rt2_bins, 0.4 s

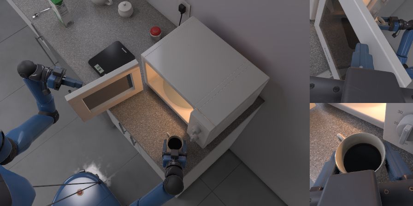R 640 -176 88, 62 62 -48, 71 -71 0, 74. L 477 264 246, 58 -75 -31, -66 -66 37, 0. Camera 384 -411 1287, 24 34 -91, 75 -66 -4

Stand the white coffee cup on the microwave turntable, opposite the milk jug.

0 144 163 138 128 129 97 81 128 128 128 128 128 128 254
